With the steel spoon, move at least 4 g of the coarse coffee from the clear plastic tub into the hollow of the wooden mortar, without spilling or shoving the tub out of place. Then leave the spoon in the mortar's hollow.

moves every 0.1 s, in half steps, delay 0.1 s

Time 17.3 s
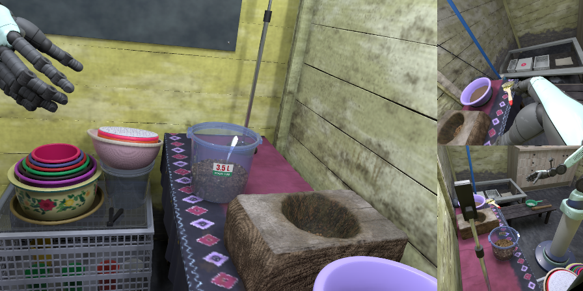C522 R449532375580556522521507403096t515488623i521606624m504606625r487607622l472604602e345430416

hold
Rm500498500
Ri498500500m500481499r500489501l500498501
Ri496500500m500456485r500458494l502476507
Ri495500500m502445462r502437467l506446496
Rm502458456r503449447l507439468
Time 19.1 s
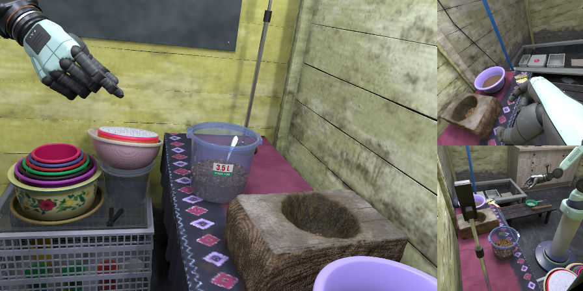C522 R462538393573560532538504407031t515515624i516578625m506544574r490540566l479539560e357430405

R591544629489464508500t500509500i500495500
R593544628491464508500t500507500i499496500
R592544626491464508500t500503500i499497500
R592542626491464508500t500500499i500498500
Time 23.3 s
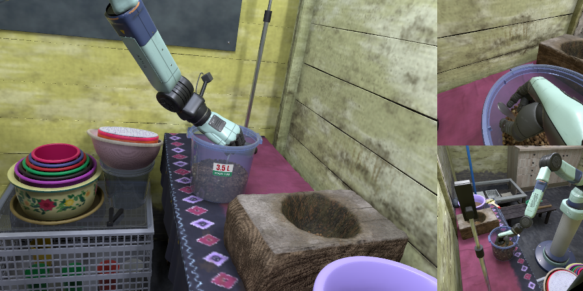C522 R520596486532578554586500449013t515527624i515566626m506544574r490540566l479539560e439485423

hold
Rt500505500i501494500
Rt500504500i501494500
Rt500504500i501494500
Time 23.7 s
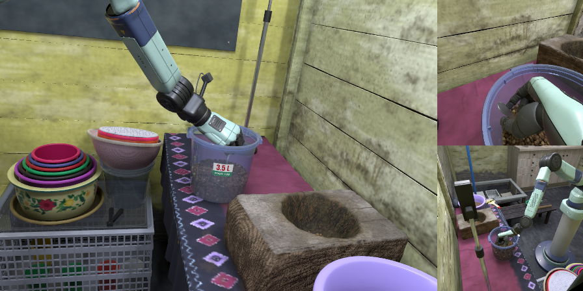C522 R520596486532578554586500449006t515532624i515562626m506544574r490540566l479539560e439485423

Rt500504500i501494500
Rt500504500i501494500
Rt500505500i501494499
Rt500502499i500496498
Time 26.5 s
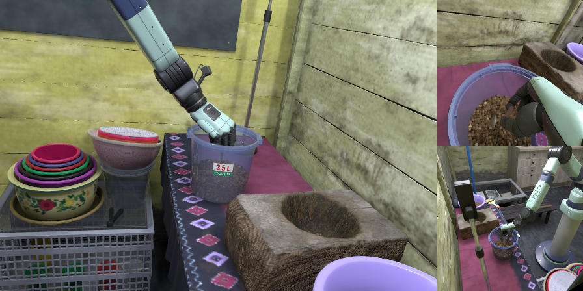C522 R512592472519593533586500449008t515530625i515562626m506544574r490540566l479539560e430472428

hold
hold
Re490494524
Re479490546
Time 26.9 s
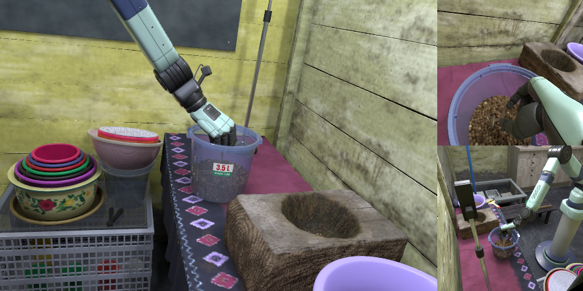C522 R512592472519593533586500449010t515529624i515564625m506544574r490540566l479539560e430472428

Re471488566
Re467490570
Re465494571
R500498500498500500500t500495500i500506500e467498567
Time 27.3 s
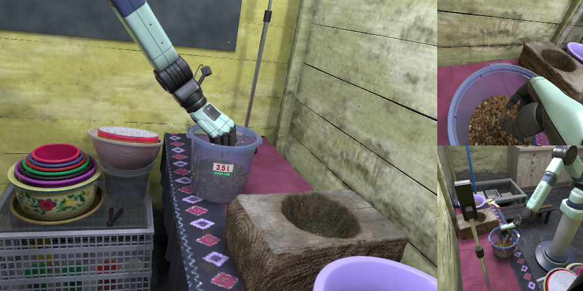C522 R512592472519593533586500449010t515529624i515564625m506544574r490540566l479539560e426471436

R502498502496492499500t500487500i500514500e477500546
R505496505494480499500e488500522
R510494509490462500500t500491500
R513492514486448498500
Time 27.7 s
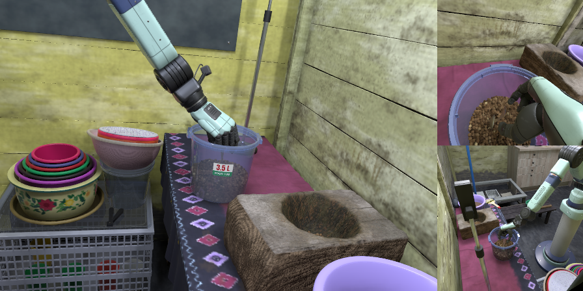C522 R513592472518593532588499453026t515519625i515576626m506544574r490540566l479539560e422470445

R515490518482438499500
R516490520479432497500
R516490520479430497500
R515488518479430497500
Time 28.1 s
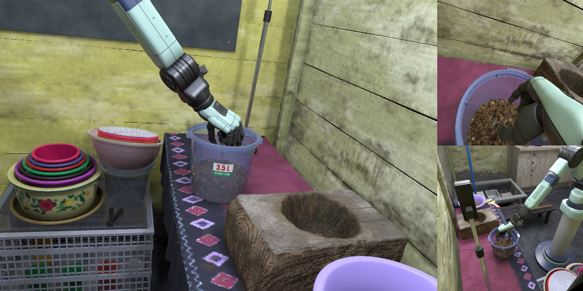C522 R514591475509596527599496484031t515515625i515578626m506544574r490540566l479539560e423471443

R511488516482430499500
R508488513482430499500
R507490507482430499500
R505490507481430497500
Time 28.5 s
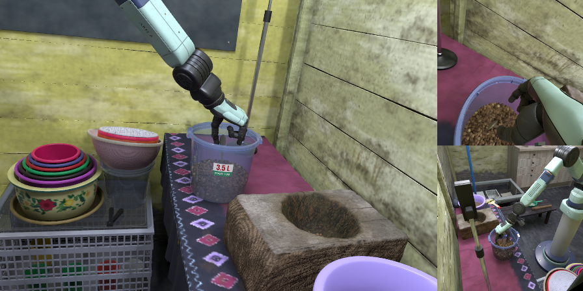C522 R516589477500598517597495525031t515515625i515578626m506544574r490540566l479539560e427471437

R503492506479430497500
R501492506479430497500
R501492504480432499500
R502492502482436499500
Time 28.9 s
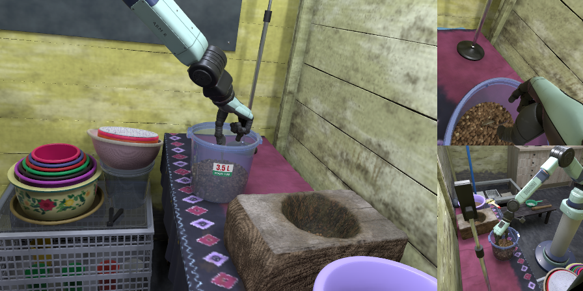C522 R516587478497600505579499562031t515515625i515578626m506544574r490540566l479539560e430474433

R501494504486446500500
R501496504490458500500
R500496502494476499500
R500498500498488500500
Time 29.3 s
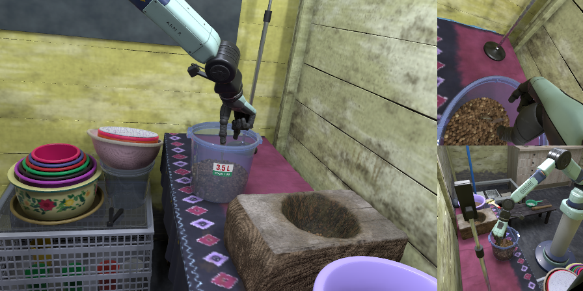C522 R517586478498600494554506584031t515515625i515578626m506544574r490540566l479539560e432477432

hold
hold
hold
hold
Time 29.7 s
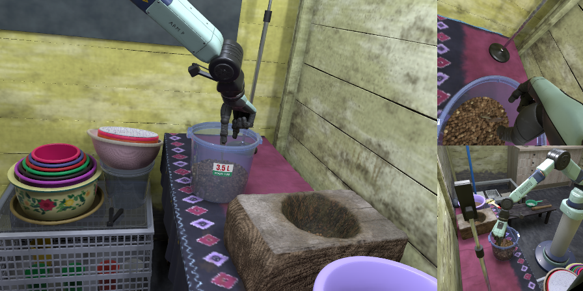C522 R517586478498600493550507587031t515515625i515578626m506544574r490540566l479539560e433478431

hold
hold
hold
hold
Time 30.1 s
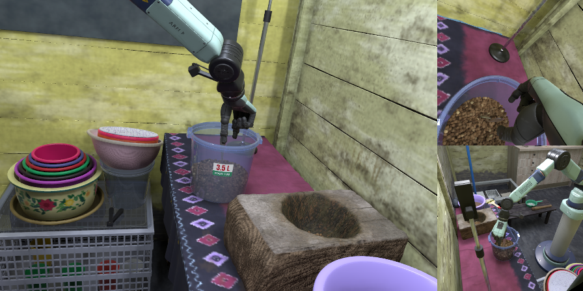C522 R517586478498600493550507587031t515515625i515578626m506544574r490540566l479539560e433478431

hold
hold
hold
R495500497501492496500t500506500i500495500
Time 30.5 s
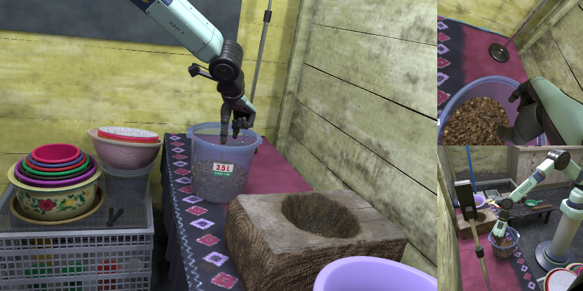C522 R517586478498600493550507587031t515515625i515578626m506544574r490540566l479539560e433478431

R489500494505480493500
R482500489509468490500t500506500i500495500
R478500490510460488500t500501500
R478500488510462488500t500502499i500497499m500500499r500500499l500500499
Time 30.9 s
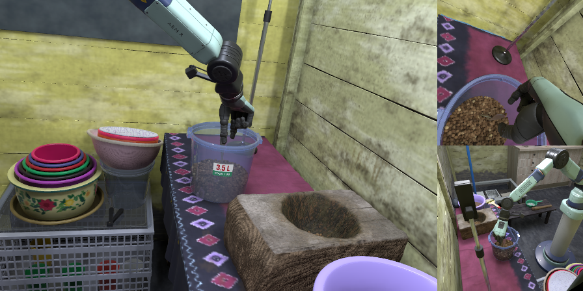C522 R515586477502600495542504591023t515521625i515574626m506544574r490540566l479539560e434477427

R482502489509466490500t500503500i500497500m500500501r500500501l501500500
R489500494505478493500i500497500m500500499r500500499l500500499
R493502497504488497500i500498500m500500498r500501498l500500499
Rt500502500i500498500m499500500r499500500l500499500
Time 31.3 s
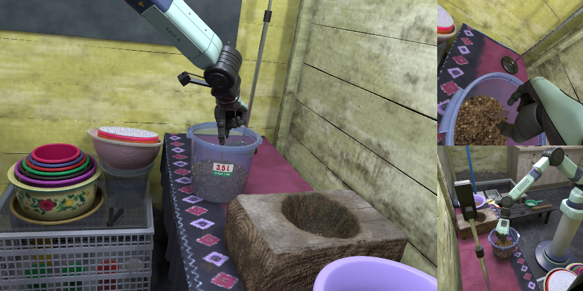C522 R512586476508600501523497597019t515523624i515571625m506543574r490540566l479539559e436478418

Rt499500500i499500500m500500501r500500501l500500501
R500500500t500499500m500500502
Rt500499500
hold
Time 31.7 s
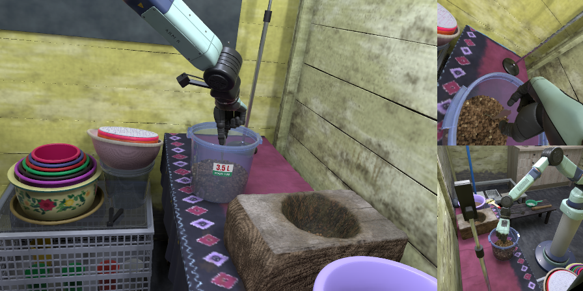C522 R512586476509600502522496598018t515524624i515570625m506543574r490540566l478539560e436478417

hold
hold
hold
hold
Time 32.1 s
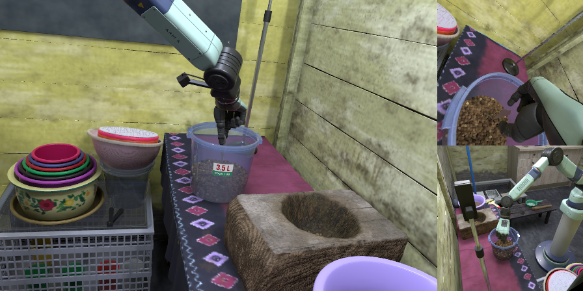C522 R512586476508600502522496598018t515524624i515570625m506543574r490540566l478539560e436478417

hold
hold
hold
R500500500500504500500t500504500i500496500
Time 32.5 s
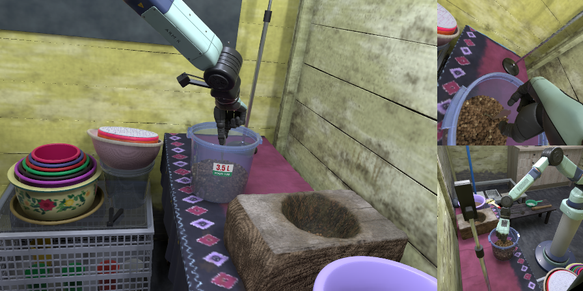C522 R512586476508600502522496598018t515524624i515570625m506543574r490540566l478539560e436478417

R498500502500506498500t500505500i500495500
Rt500505500i500495500
R498498502t500505500i501494500
R500498500t500504500i501494500
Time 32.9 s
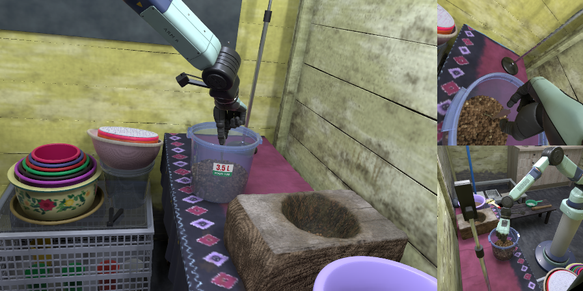C522 R512586476509600502524496597012t515528624i515566625m506543574r490540566l478539560e435477417

Rt500504500i501494500
Rt500504500i500494500
Rt500505500i500495500
Rt500505500i501494500
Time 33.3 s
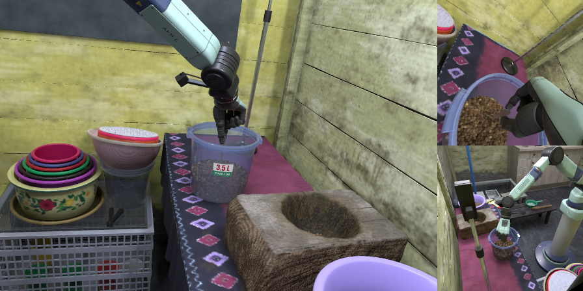C522 R512586476509600502524496597004t515533625i516559626m506544574r490540566l478539560e435477417

Rt500505500i501494500
Rt500505500i501495500
Rt499505500i500496499
Rt500502499
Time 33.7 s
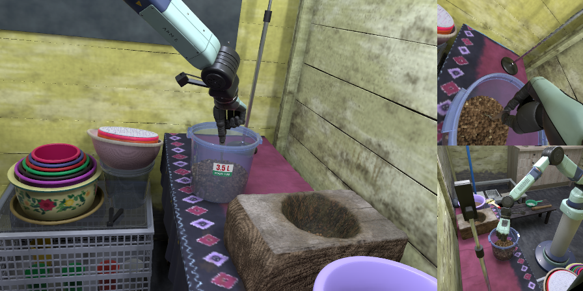C522 R512586476509600502524496597000t515538625i517553626m506544574r490540566l478539560e435477417

Rt502517493i503481492m500500498r500500499l501500498
Rt504531483i507467481m500500497r500500497
Rt506540475i509459471m500500497l501500497
Rm500500497r500500497
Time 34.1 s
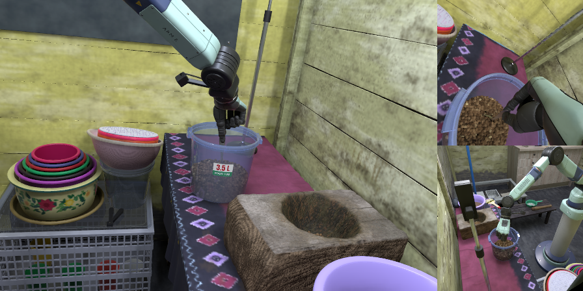C522 R512586476509600502524496597000t515541624i518551625m506544573r490540565l479539558e435477417

Ri509460472m500500497r500500497l501500497
Rm500500497r500500497
Rt508537477m500500497r500500497l500500498
Rm500500497r500500497l500500498
